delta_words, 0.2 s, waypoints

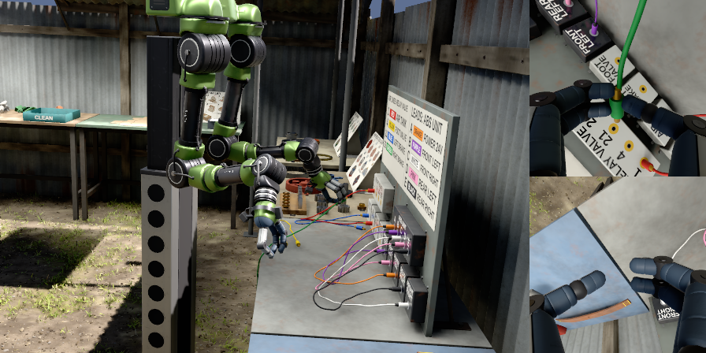R 53 574 1434, 24 96 -11, 42 0 91, 25, tips 0 -21 130, 12 20 131, -12 20 131. L 313 584 2006, 69 63 -35, -22 65 73, 7, tips 0 12 127, 12 -11 130, -12 -12 130. Base. Camera 766, 1 24 97, 100 -5 0

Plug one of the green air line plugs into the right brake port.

R right 0 close 1t500500500i500500499m500500500 L right 33 down 69 away 26 tipaway 20 cw 15 tipleft 10 close 7t500483489i500514492m500516491 B500500500
